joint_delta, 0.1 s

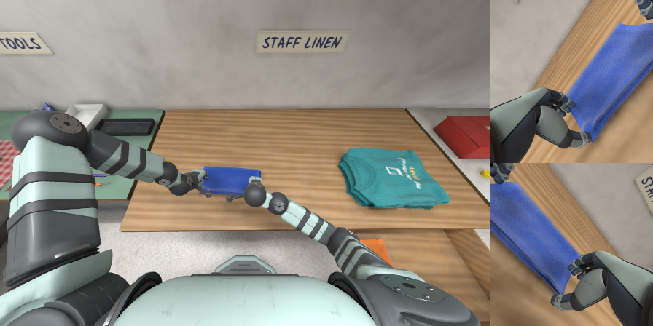R joints 26 20 123 114 11 96 -104, 434 -31 866, 0 0 -100, 99 -13 0, 50, tips 13 8 105, 18 71 105, 3 71 105, -11 71 102. L joints 112 27 23 118 15 38 -28, 469 182 865, 0 0 -100, -99 14 0, 50, tips 12 -8 104, 18 -70 106, 3 -71 105, -11 -71 102. Torso joints 795. Base. Head 0 55. Camera 127 1 1517, 57 0 -82, 0 -100 0

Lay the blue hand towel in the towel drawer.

R504496516474504472480504t500498500i500501500m500503500r500503500 L493488509475509485514504t500501500i500499500m500499500r500499500 B500500500 E500499
